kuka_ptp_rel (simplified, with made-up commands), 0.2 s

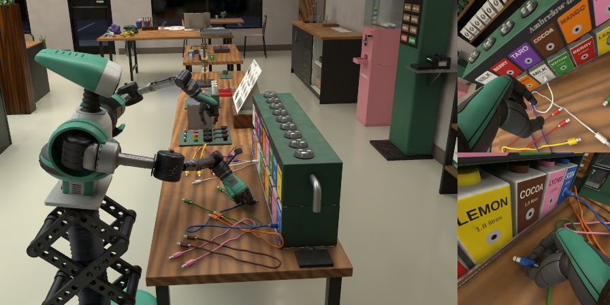R joints 83 -3 -101 60 -144 89 -29, 624 34 14, 46 14 -88, 36 -93 4, 3, tips 17 32 124, 16 58 125, 6 44 65, -9 41 57, -21 40 53. L joints 92 83 -64 122 73 -83 48, 476 328 262, 0 -1 -100, -99 -17 0, 13, tips 15 -27 124, 15 -67 126, 6 -43 74, -10 -41 66, -22 -40 59. Torso joints 230. Base. Camera 458 -1655 875, 5 93 -36, 100 -6 -2

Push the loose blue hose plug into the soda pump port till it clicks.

R: PTP_REL {A1 0.71, A2 0.36, A3 0.36, A4 1.38, A5 0.36, A6 1.06, A7 0.07}
R: GRIP(0.0)
R: SET_middle({middle_x 0.0, middle_y 0.1, middle_z -1.3})
R: SET_little({little_x -0.6, little_y 1.2, little_z -1.0})
L: PTP_REL {A1 0.01, A2 0.06, A3 0.02, A4 0.09, A5 0.02, A6 -0.01, A7 0.03}
L: GRIP(13.6)
